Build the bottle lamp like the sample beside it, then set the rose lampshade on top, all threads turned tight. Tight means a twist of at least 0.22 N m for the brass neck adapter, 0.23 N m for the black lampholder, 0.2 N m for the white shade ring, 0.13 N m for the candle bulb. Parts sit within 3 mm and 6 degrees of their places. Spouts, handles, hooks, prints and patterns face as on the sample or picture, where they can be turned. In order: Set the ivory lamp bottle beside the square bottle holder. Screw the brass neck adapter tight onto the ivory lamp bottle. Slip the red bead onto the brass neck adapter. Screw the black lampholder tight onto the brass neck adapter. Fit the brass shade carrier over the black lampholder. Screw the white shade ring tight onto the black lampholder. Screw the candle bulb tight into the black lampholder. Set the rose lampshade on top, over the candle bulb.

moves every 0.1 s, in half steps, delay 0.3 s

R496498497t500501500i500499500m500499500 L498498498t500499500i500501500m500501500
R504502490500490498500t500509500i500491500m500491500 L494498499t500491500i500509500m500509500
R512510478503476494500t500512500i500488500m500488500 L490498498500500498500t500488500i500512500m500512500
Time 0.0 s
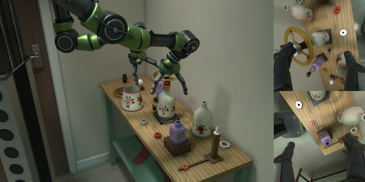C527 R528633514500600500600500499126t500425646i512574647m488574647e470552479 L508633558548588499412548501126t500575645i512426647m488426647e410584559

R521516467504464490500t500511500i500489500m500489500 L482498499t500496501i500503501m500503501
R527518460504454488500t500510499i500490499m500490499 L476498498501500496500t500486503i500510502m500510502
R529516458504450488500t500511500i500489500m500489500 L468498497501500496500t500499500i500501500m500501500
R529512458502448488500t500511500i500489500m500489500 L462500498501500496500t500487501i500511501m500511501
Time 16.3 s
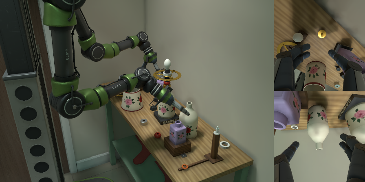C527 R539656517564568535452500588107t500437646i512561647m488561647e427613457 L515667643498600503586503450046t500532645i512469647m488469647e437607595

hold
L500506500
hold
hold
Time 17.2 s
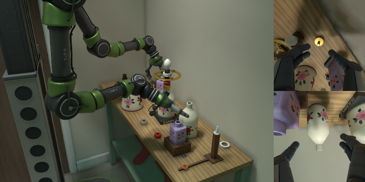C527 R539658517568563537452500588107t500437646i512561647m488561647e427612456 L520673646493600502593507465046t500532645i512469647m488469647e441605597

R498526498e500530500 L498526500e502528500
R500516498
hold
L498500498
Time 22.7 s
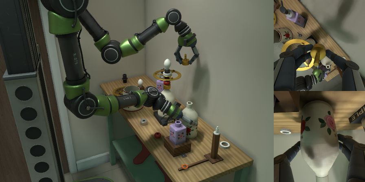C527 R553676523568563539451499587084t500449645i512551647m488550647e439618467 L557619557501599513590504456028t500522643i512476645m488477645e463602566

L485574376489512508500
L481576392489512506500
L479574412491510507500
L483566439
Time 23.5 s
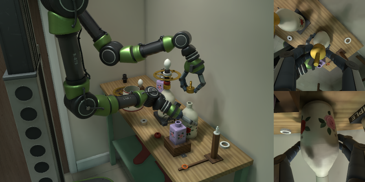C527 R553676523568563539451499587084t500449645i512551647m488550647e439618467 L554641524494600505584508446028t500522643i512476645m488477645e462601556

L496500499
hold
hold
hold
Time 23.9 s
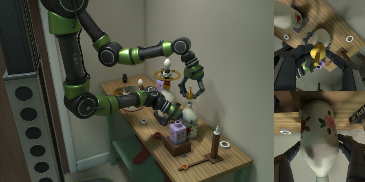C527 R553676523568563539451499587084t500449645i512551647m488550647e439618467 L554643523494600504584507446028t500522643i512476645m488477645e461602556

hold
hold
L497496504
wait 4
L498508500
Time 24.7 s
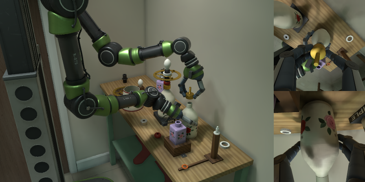C527 R553676523568563539451499587084t500449645i512551647m488550647e439618467 L554643524494600504584507446028t500522643i512476645m488477645e461602556

L498518500
L498526500
L498528500
L498530500
L498530500
L498528500
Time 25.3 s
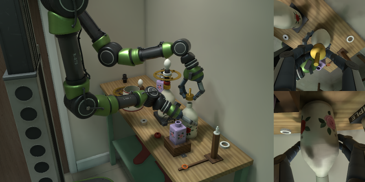C527 R553676523568563539451499587084t500449645i512551647m488550647e439618467 L554647523494600504584507446028t500522643i512476645m488477645e461602556

L498526500
L498518500
hold
hold
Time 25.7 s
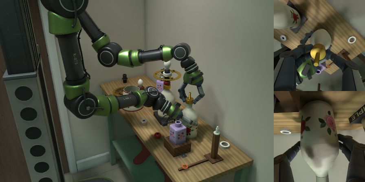C527 R553676523568563539451499587084t500449645i512551647m488550647e439618467 L554651523494600504584507446028t500522643i512476645m488477645e460603556

hold
hold
L496500499500544502500
L494500497500588502500
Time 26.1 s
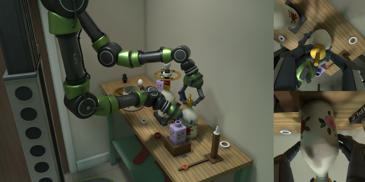C527 R553676523568563539451499587084t500449645i512551647m488551647e439618467 L554653523494600504584507446028t500522643i512476645m488477645e460603556

L494500497500622500500
L494500499498636500500
L492500499498642500500
L492500499498644500500
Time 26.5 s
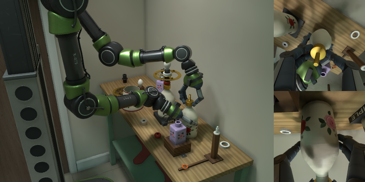C527 R553676523568563539451499587084t500449645i512551647m488551647e440618467 L554653523495600507560508420028t500522643i512476645m488477645e463601557

L492500499498644500500
L492500501498644502500
L492500501498644502500
L494500501500644502500
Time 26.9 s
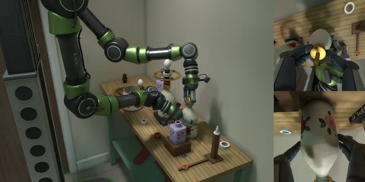C527 R553676523568563539451500587084t500449645i512551647m488551647e440618467 L553653523502600508478508403028t500522643i512476645m488477645e471595557

L494500501500644502500
L493500503500644502500
L495500503500644502500
L496500501499644504500
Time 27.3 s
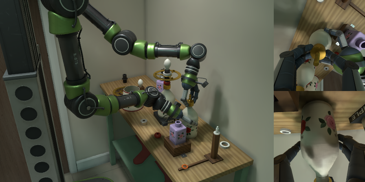C527 R553676523568563539451499587084t500449645i512551647m488551647e440618467 L553653524506600505422508438028t500522643i512477645m488477645e480585554

L498500502502644502500
L499500504502644502500
L499500504502646500500
L499500504500646498500
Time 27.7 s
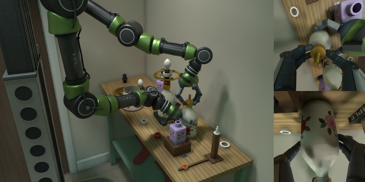C527 R552676523568563539451499587084t500449645i512551646m488551647e439618467 L553653524507600498401507511028t500522643i512477645m488477645e487573548

L500500502500646498500
L502500502503644496500
L502500502503644496500
L502500500503646496500
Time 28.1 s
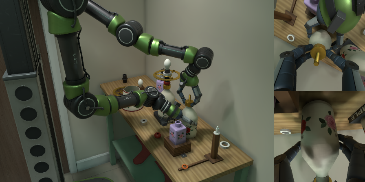C527 R552676523568563539451499587084t500450645i512551646m488551647e439618466 L553653524504600493437508577028t500522643i512477645m488477645e483577544

L502500500503646496500
L502500498503646496500
L502502498501646496500
L502502498501646496500
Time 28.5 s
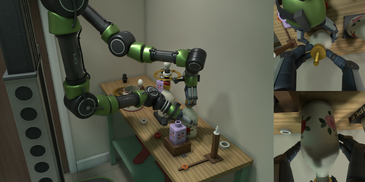C527 R553676523568563539451499587084t500450645i512551646m488551647e439618466 L554653524498600492519508598028t500522643i512477645m488477645e473589545

L502500498501644496500
L500500498501644496500
L501500496498644498500
L501500496499638496500
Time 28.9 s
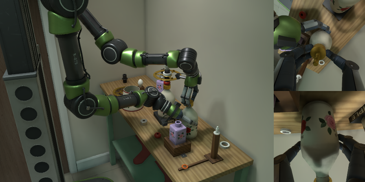C527 R553676523568563539451499587084t500450645i512551646m488551647e440618467 L554653524493600495577508563028t500522643i512477645m488477645e464598549

L500500498499602496500
hold
hold
hold
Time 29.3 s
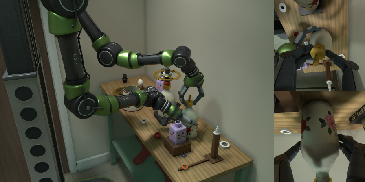C527 R553676523568563538451500587084t500450645i512551646m488551647e439618467 L554653524492600501599508492028t500522643i512477646m488477645e460602554

hold
hold
L498500500t500484495i500515496m500514496
Lt500495499i500505499m500505499
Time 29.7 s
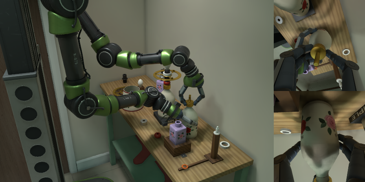C527 R553676523568563538451500587084t500450645i512551646m488551647e440618467 L554653524493600501599507485028t500522643i512477646m488477645e459603555

Lt500501500i500499500m500499500
R496498499 L496500499500494500500t500502500i500498500m500498500
L496500501500458500500t500503500i500497500m500497500
L495498503500414500500t500503500i500496500m500496500
L497496504500380500500t500507500i500494500m500494500
L497494504500362498500t500508501m500494500
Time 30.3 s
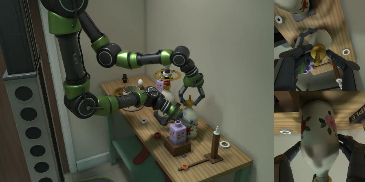C527 R553676523568563539451499587084t500450645i512551646m488551647e440618467 L554654524493600501599507490034t500525644i512474646m488475646e459603554

L498496502502356498500i500496501m500496501
L500496502502354498500t500503502
L500496502502354498500t500500501
L497496504502354498500
